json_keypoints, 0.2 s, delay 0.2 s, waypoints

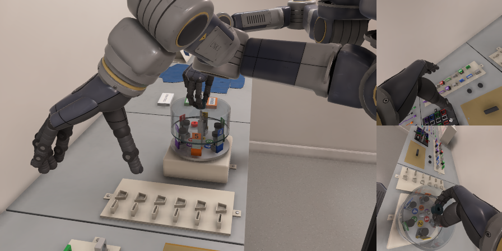R 431 -233 222, 0 0 -100, 43 90 0, 23, tips 15 27 124, 24 64 125, 5 65 125, -11 42 56, -22 42 50. L 498 343 359, 0 0 -100, -100 0 0, 96, tips 15 12 123, 21 -106 124, 4 -106 125, -13 -107 122, -28 -104 102. Base. Camera 302 710 612, 16 -88 -44, -98 -18 1
{"right": {"points": [431.6, -232.9, 342.1, 422.2, -252.7, 222.1, 440.6, -213.9, 222.0], "thumb": [14.8, 26.7, 124.1], "index": [23.8, 63.7, 125.1], "middle": [5.2, 65.5, 125.1], "ring": [-10.5, 42.4, 55.7], "little": [-22.2, 42.0, 50.5]}, "left": {"points": [497.9, 342.3, 479.0, 439.6, 342.6, 359.2, 555.6, 342.5, 358.9], "thumb": [15.1, 12.0, 123.1], "index": [21.1, -105.6, 124.2], "middle": [4.0, -106.2, 125.3], "ring": [-12.5, -106.9, 121.5], "little": [-28.1, -104.4, 102.2]}, "base": [0.0, 0.0, 0.000]}

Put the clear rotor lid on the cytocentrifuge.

{"right": {"points": [426.6, -233.8, 327.1, 420.4, -247.1, 207.1, 432.6, -221.3, 207.0], "thumb": [17.2, 52.9, 115.2], "index": [21.9, 51.2, 121.1], "middle": [5.9, 53.4, 120.0], "ring": [-9.8, 41.9, 56.1], "little": [-21.4, 41.2, 50.9]}, "left": {"points": [496.9, 342.8, 479.1, 438.8, 342.9, 359.2, 554.8, 342.9, 359.0]}, "base": [0.0, 0.1, 0.000]}
